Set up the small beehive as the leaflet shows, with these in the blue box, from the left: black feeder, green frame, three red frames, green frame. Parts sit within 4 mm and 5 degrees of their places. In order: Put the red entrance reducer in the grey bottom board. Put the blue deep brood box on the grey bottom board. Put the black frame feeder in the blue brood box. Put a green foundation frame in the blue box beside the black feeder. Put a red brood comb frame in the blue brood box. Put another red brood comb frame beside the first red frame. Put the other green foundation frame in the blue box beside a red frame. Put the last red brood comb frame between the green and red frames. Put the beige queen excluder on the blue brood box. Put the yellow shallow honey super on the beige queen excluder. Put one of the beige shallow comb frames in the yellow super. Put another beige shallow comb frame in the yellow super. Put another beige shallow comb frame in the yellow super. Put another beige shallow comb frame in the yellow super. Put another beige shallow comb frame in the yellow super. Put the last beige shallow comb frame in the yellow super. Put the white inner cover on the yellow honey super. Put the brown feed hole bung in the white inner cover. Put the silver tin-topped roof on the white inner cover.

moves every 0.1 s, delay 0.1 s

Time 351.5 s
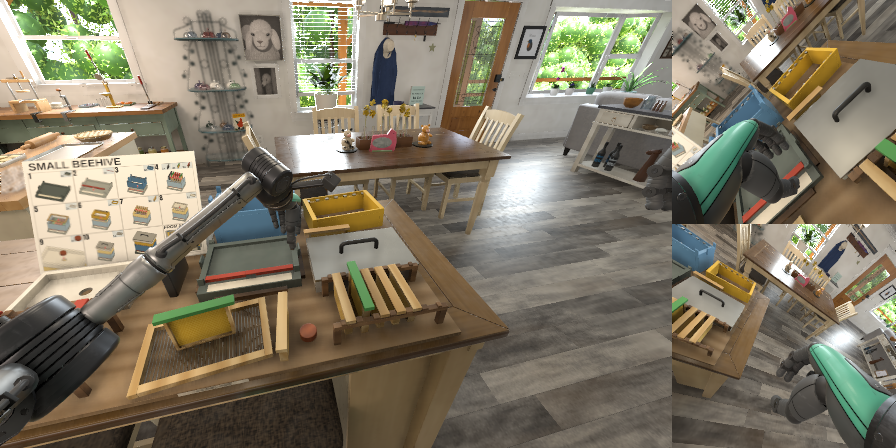C532 R602535320500600499499501600028t515526624i524568626m506568625r490540566l479539560e626548239 L475586377499600499505499400042t515482624i521425625m504425625r488424622l472422609e423566294 E500530

B476530421
L499500500 B476530420
B476530420
B477530422
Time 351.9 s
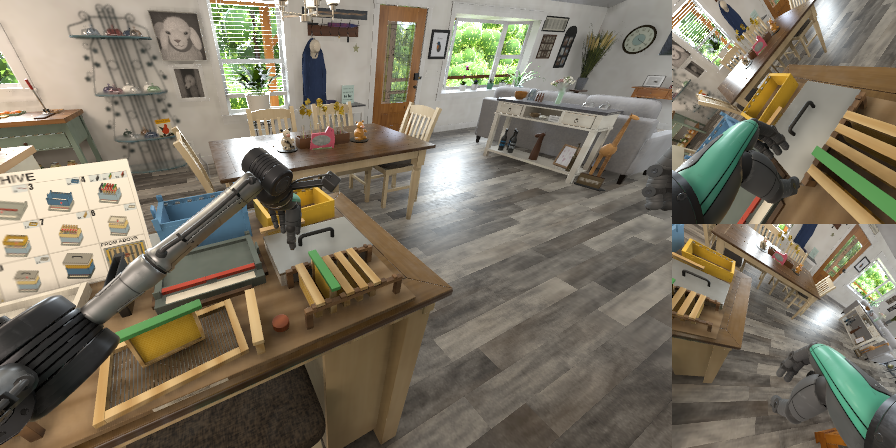C532 R602535320500600500499500600028t515526624i524568626m506568625r490540566l479539560e626548239 L475585378499600499505499400042t515482624i521425625m504425625r488424622l472422609e423566294 E500530

B477529425
B478527429
B480525435
B483522441
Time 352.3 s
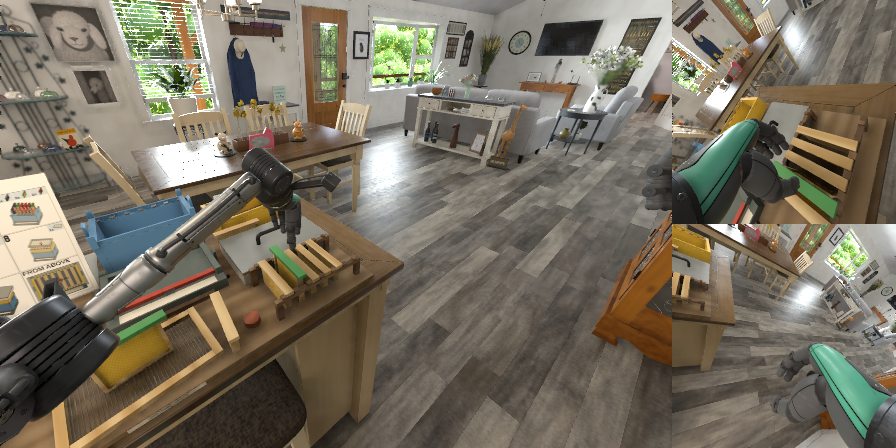C532 R602535320500600500499500600028t515526624i524568626m506568625r490540566l479539560e627548241 L475586378499600499505499400042t515482624i521425625m504425625r488424622l472422609e423566294 E500530

B485519449
B487515459
B490511468
B493508478
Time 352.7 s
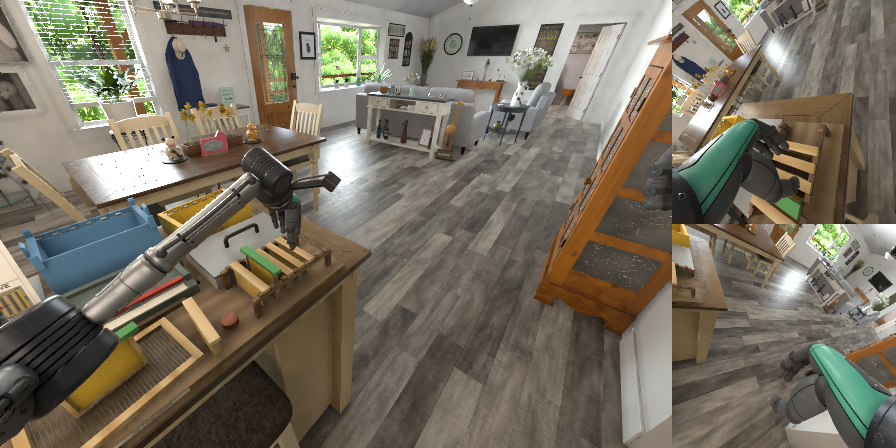C532 R602535320500600500499500600028t515526624i524568626m506568625r490540566l479539560e628548243 L475586377499600499505499400042t515482624i521425625m504425625r488424622l472422609e423566294 E500530

B496504489
hold
hold
hold
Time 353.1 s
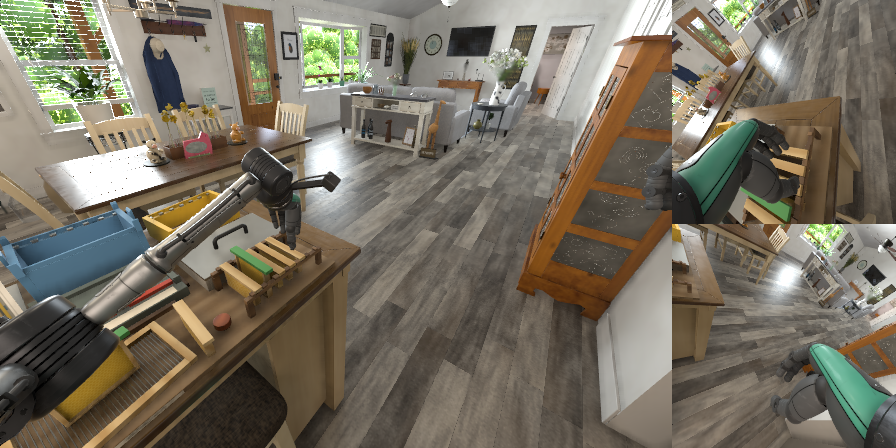C532 R602535320500600500499500600028t515526624i524568626m506568625r490540566l479539560e628548244 L475586377499600499505499400042t515482624i521425625m504425625r488424622l472422609e423566293 E500530

hold
hold
E503500
E520501
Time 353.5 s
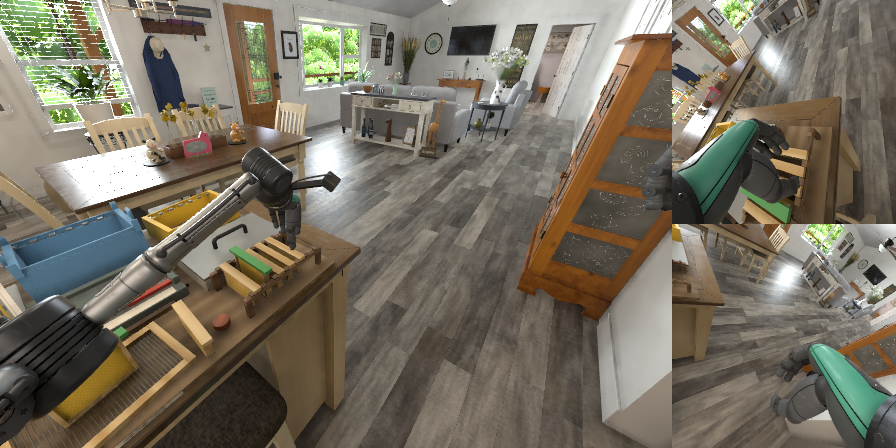C532 R602535320500600499499501600028t515526624i524568626m506568625r490540566l479539560e628548244 L475586377499600499504499400042t515482624i521425625m504425625r488424622l472422609e423566293 E500530

E550503
E584504
E611505
E623505
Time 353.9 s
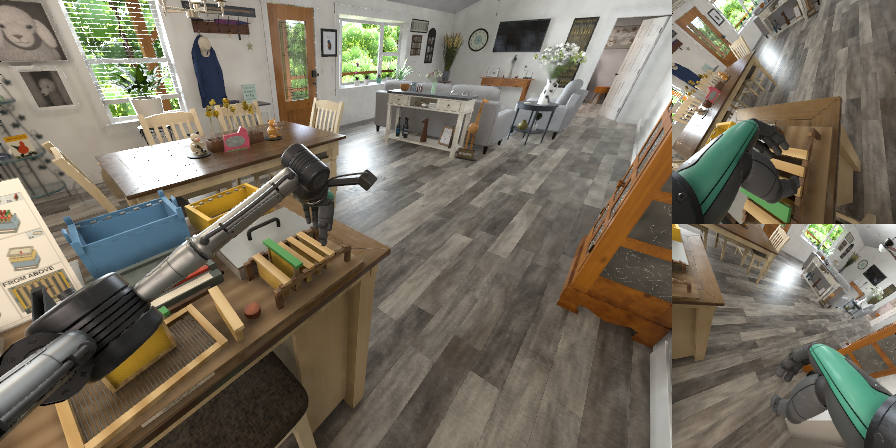C533 R620535295500600499521501598028t515526624i524568626m506568625r490540566l479539560e628547215 L509586380499600499482499402042t515482624i521425625m504425625r488424622l472422609e439566309 E513531

E617505
E595504
E560503
hold
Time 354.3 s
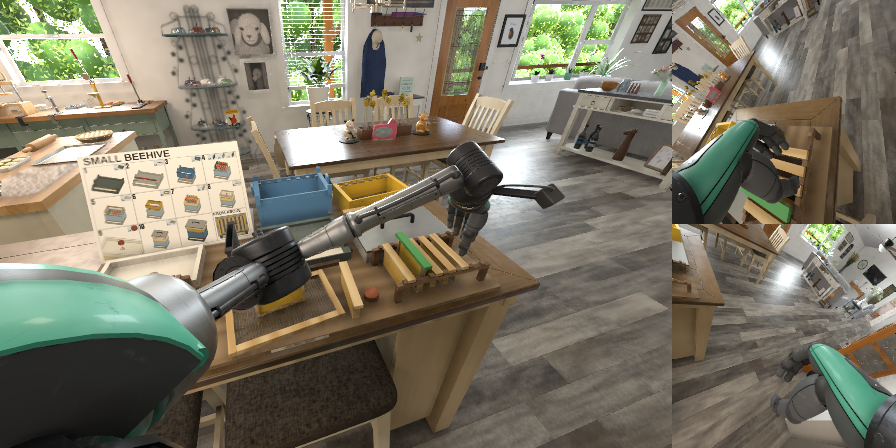C533 R637535233500600500564501577028t515526624i524568626m506568625r490540566l479539560e607547158 L578585359499600500438499421042t515482624i521425625m504425625r488424622l472422609e483566329 E541532

hold
hold
hold
hold
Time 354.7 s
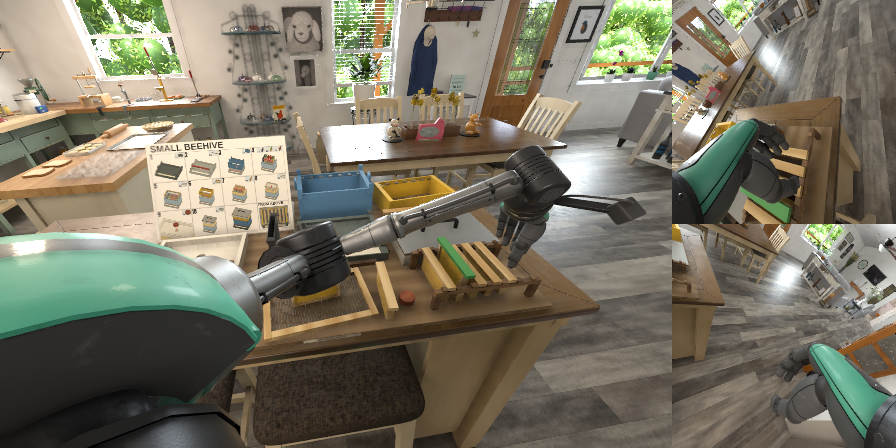C534 R636535224500600500569501572028t515526624i524568626m506568625r490540566l479539560e602547152 L586585354499600500433499425042t515482624i521425625m504425625r488424622l472422609e490565330 E545532

hold
L492500508501498500500
L483500517502496499500
L474500527503493499500
L468500533504492499500
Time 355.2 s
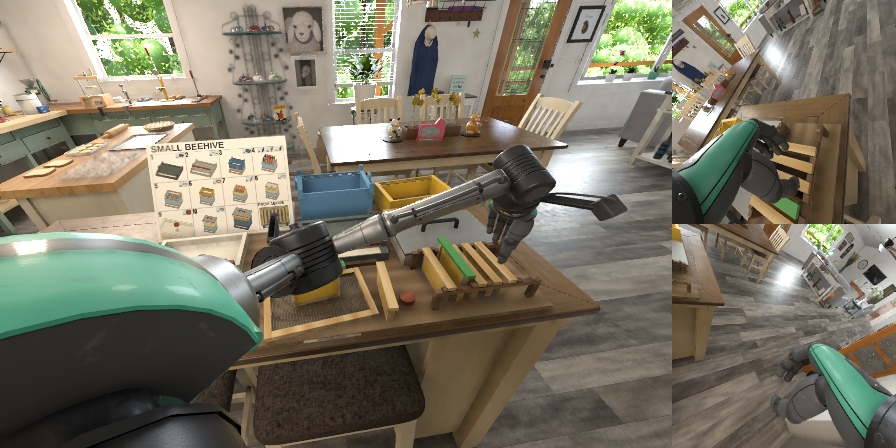C534 R636535224500600500569501572028t515526624i524568626m506568625r490540566l479539560e602547152 L580585360499600503438502422042t515482624i521425625m504425625r488424622l472422609e484566332 E545532

L465499536504491499500
L465500537504491499500
L466500537504491498500
L466501536504491498500e472497506
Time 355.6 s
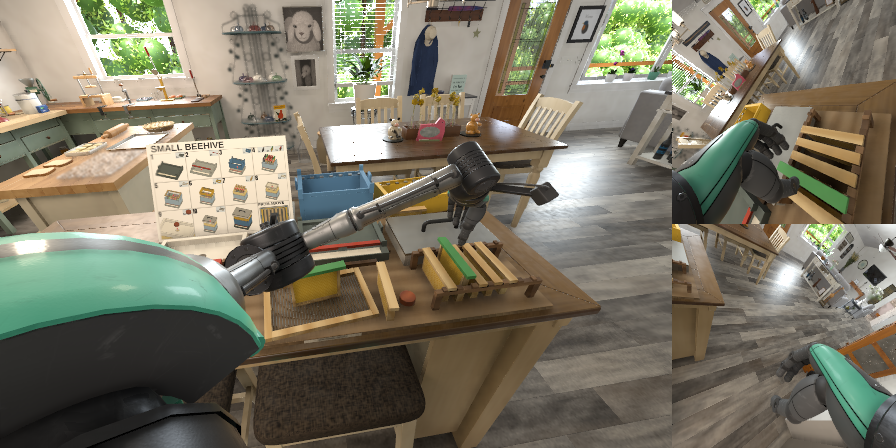C534 R636534224500600500569501572028t515526624i524568626m506568625r490540566l479539560e602547151 L565585376501600509449508414042t515482624i521425625m504425625r488424622l472422609e472567334 E545532

L465500536505491499500
L465500536505491499500
L465500536504491499500
L465500537504491499500
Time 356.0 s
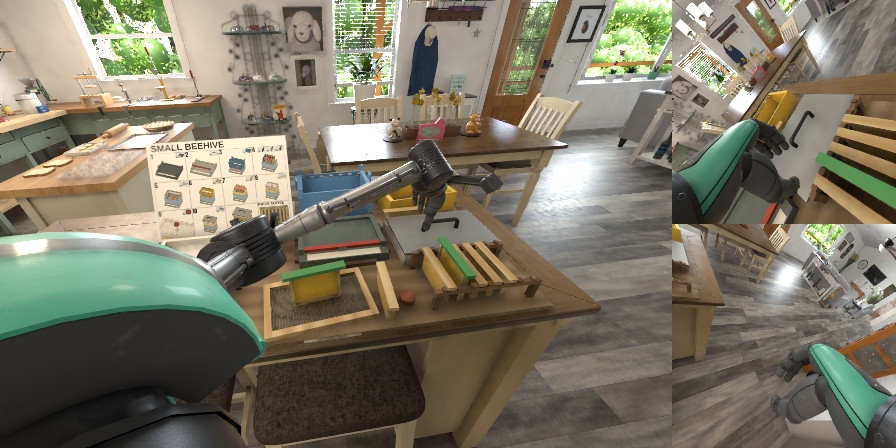C534 R636534224500600500569501572028t515526624i524568626m506568625r490540566l479539560e602547151 L549585392501599516461515409042t515482624i521425625m504425625r488424622l472422609e461566336 E545532

L465501537504491499500
L465500536505491499500
L466500536505491499500e483494501
L466500536505490498500e485493501
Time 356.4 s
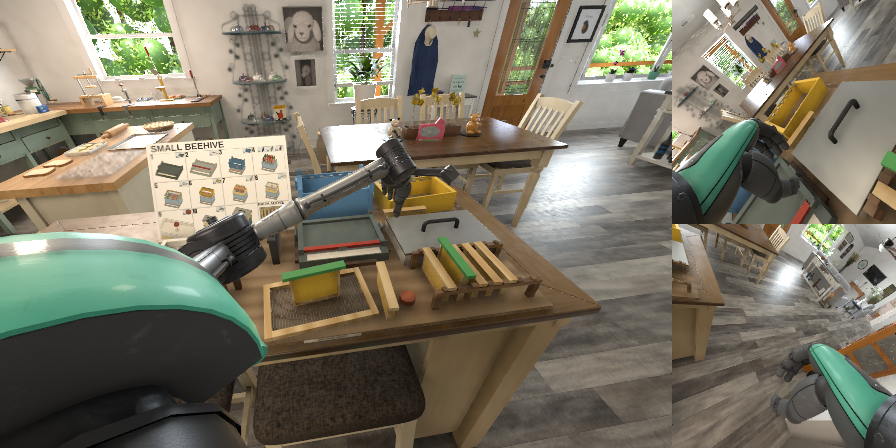C534 R636534224500600500569501572028t515526624i524568626m506568625r490540566l479539560e602547151 L534585408500597522474522406042t515482624i521425625m504425625r488424622l472422609e453564336 E545532

L465500536504490498500
L465500536504491499500
L466501536505491499500
L466501536505491499500
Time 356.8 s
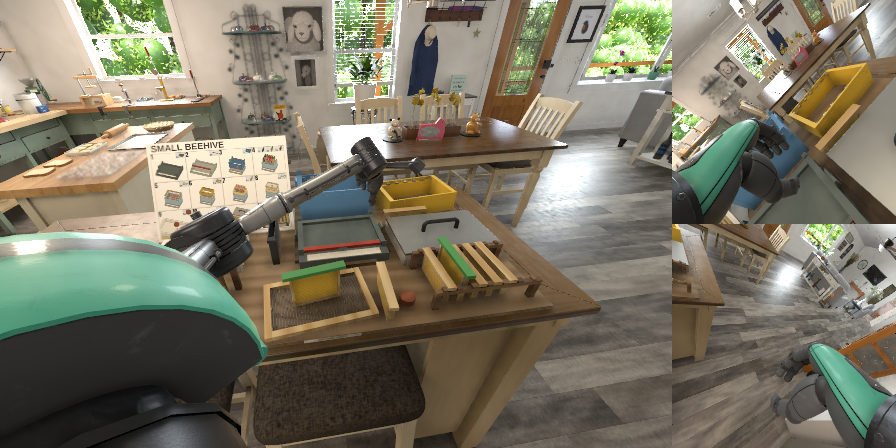C534 R636534224500600500569501572028t515526624i524568626m506568625r490540566l479539560e602547151 L519586424499596528488528405042t515482624i521425625m504425625r488424622l472422609e449562336 E545532

L465500536505491498500
L466500536505491498500
L470500532504492499500
L475500527504493499500
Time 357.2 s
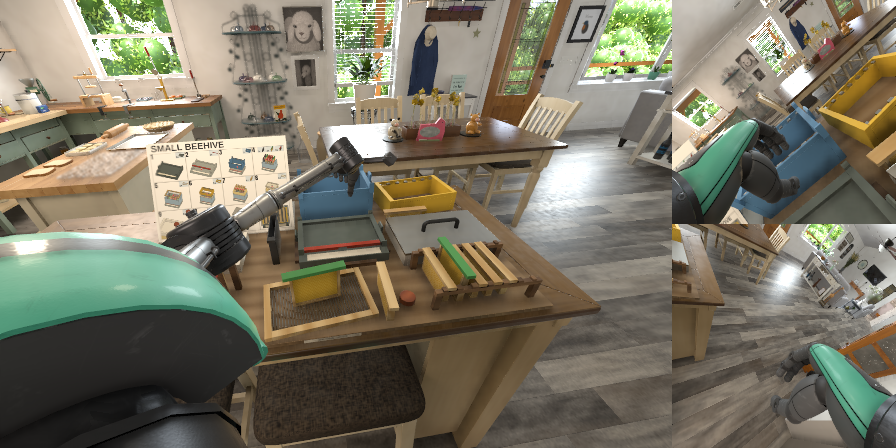C534 R636534224500600500569501572028t515526624i524568626m506568625r490540566l479539560e602547151 L504586440497594534501534406042t515482624i521425625m504425625r488424622l472422609e449561336 E545532

L481500521503495499500
L486500515502496500500
L493499507
hold
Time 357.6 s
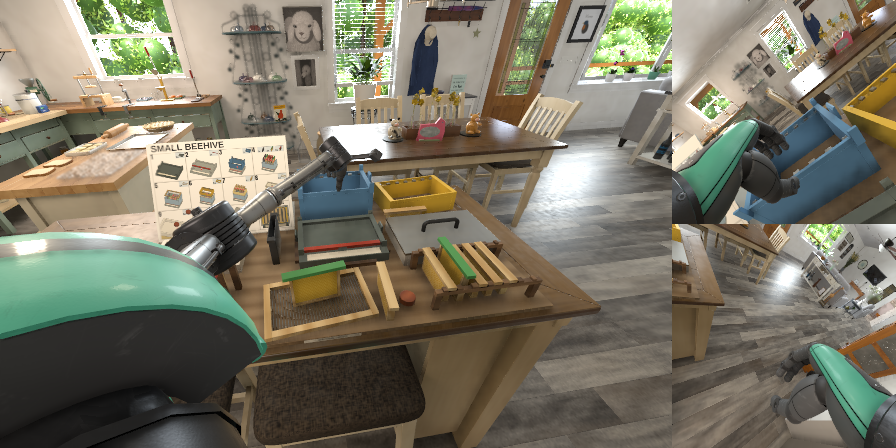C534 R636534224500600500569501572028t515526624i524568626m506568625r490540566l479539560e602547151 L497586446496593536507536407042t515482624i521425625m504425625r488424622l472422609e451560337 E545532

hold
L500500500
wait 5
L501500499
hold
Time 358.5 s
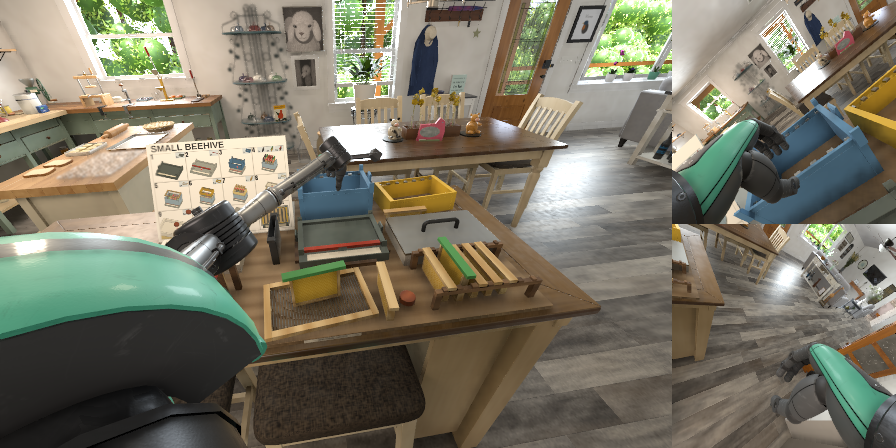C534 R636534224500600500569501572028t515526624i524568626m506568625r490540566l479539560e602547151 L498586446496593536507537407042t515482624i521425625m504425625r488424622l472422609e451560337 E545532

hold
hold
L500509500
L500519500501500500500e498503498
L500527500
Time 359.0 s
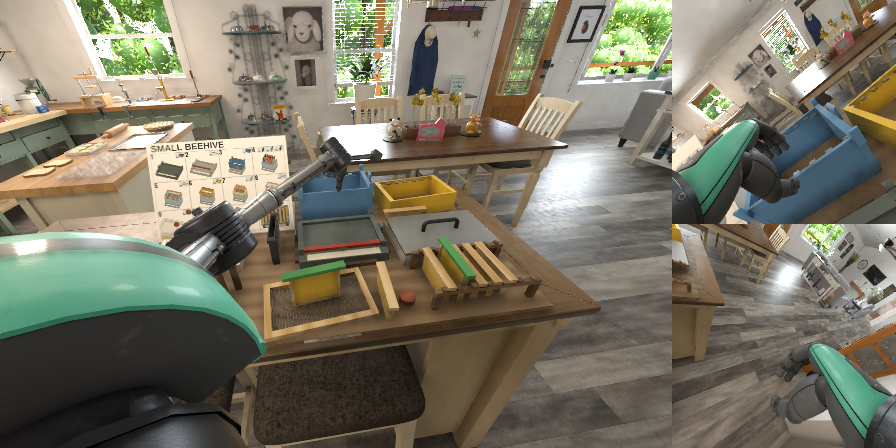C534 R636534224500600500569501572028t515526624i524568626m506568625r490540566l479539560e602547152 L498589446496593537507537407042t515482624i521425625m504425625r488424622l472422609e451561337 E545532

L499530500
L500532499500501499500
L500528500
L500521500501500500500
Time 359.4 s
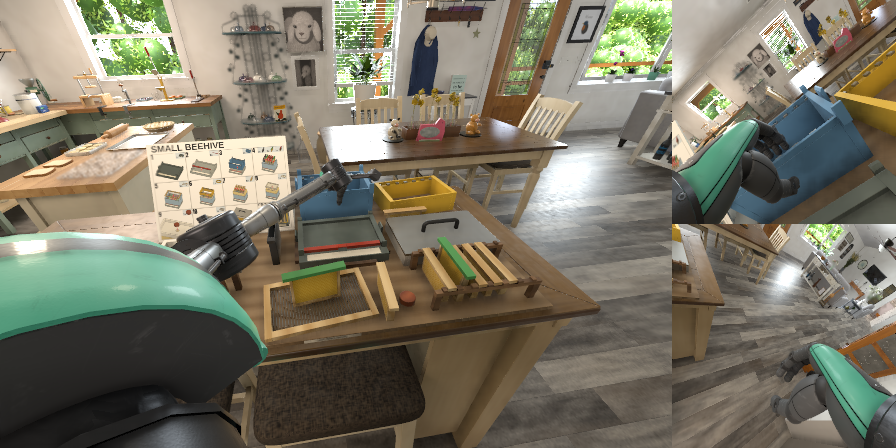C534 R637535224500600500569501572028t515526624i524568626m506568625r490540566l479539560e602547152 L498602446496593537506537407042t515482624i521425625m504425625r488424622l472422609e452565335 E545532

L500515499
L500507499
hold
hold
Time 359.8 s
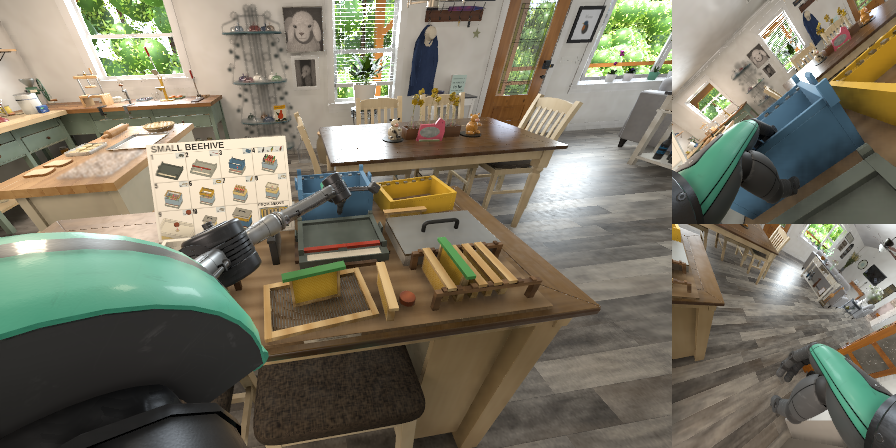C534 R637535224500600500569501572028t515526624i524568626m506568625r490540566l479539560e602547152 L498607446496592538506538408042t515482624i521425625m504425625r488424622l472422609e453567335 E545532

hold
Lt500497500i500503500m500503500r500503500l500502500
Lt500495500i500505500m500505500r500505500l500504500
Lr500505500
L500500500t500495500i500505500m500505500r500505500l500504500
Lt500496500i500505500m500505500r500505500l500504500
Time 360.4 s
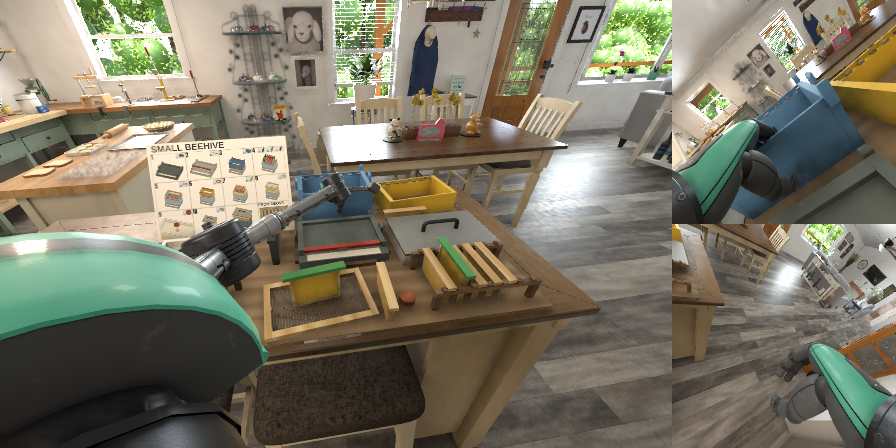C534 R637535224500600500569501572028t515526624i524568626m506568625r490540566l479539560e602547152 L498607446496592538506538408033t515478624i521429625m504430625r488429622l472426609e453567335 E545532

Lt500496500i500505500m500505500r500505500l500505500
Lt500496500i500505500m500505500r500505500l500505500
Lt500496500i500505500m500505500r500505500l500506500
Lt500495500i500505500m500505500r500505500l501500500
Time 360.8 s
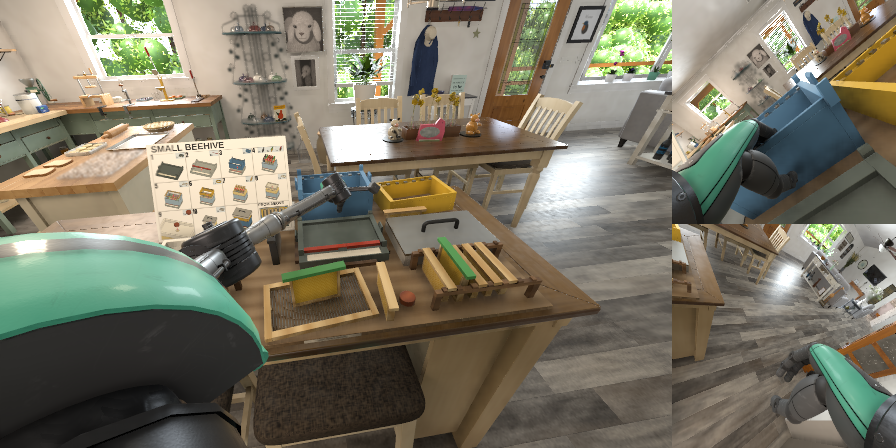C534 R637535224500600500569501572028t515526624i524568626m506568625r490540566l479539560e602547152 L498607446496592538506538408022t515473625i521435625m504436625r488435622l472431610e453567335 E545532

Lt500495500i500501500m500505500r500505500
Lt500495500m500505500r500505500
Lt500495500i500499500m499500500r500501500
Lt499497500
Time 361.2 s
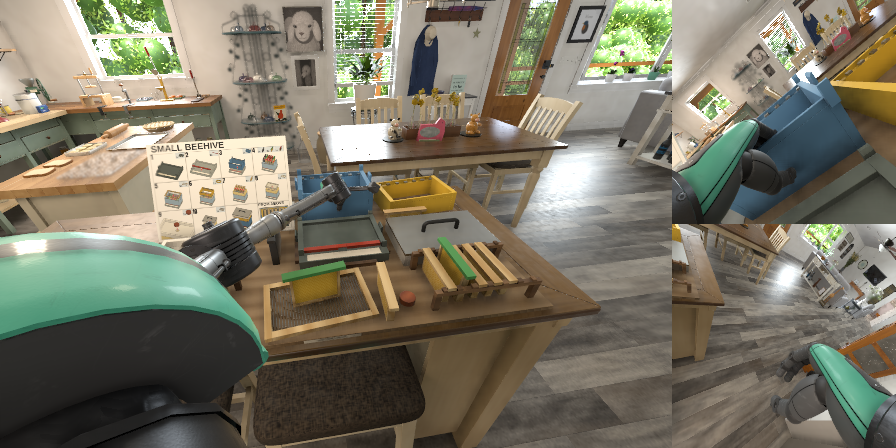C534 R637535224500600500569501572028t515526624i524568626m506568625r490540566l479539560e602547151 L498607446496592538506538408015t516468625i521437626m504439626r488439622l473431609e453567335 E545532

Lt500491497i500506498m500504498r500503499
Lt502482493i499512496m501508497r500505498l500501500
Lt503475489i499516495m501511496r500506498
Ll500502500
hold
Ll500502499
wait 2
L500490499
